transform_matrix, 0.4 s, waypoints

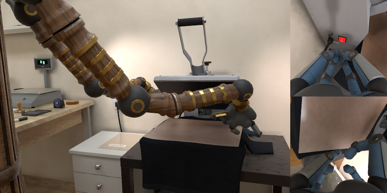R 888 -155 858, 42 48 -77, 82 16 55, 14, tips 0 0 179, 34 0 132, 0 34 133, -34 0 132. L 897 405 858, 68 -36 -64, 7 -84 54, 3, tips 0 12 180, 11 1 181, 0 -11 181, -11 1 181. Camera 38 -1014 1222, 41 90 -16, 91 -42 -4
right matrix: -0.391 0.818 0.421 0.888 0.861 0.164 0.482 -0.155 0.325 0.551 -0.768 0.858; gripper: 0.014; thumb: 0.000 0.000 0.179; index: 0.034 0.000 0.132; middle: 0.000 0.034 0.133; ring: -0.034 0.000 0.132
left matrix: 0.732 0.073 0.678 0.897 0.416 -0.835 -0.359 0.405 0.540 0.545 -0.642 0.858; gripper: 0.003; thumb: 0.000 0.012 0.180; index: 0.011 0.001 0.181; middle: 0.000 -0.011 0.181; ring: -0.011 0.001 0.181

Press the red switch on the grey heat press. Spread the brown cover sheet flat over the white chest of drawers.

right matrix: -0.385 0.817 0.429 0.920 0.862 0.153 0.482 -0.123 0.328 0.556 -0.763 0.841; thumb: 0.000 0.001 0.178; middle: 0.000 0.035 0.133
left matrix: 0.731 0.074 0.679 0.926 0.416 -0.837 -0.357 0.384 0.541 0.543 -0.642 0.852; gripper: 0.000; thumb: 0.000 0.006 0.177; index: 0.003 0.002 0.176; middle: 0.001 -0.002 0.176; ring: -0.002 0.001 0.176
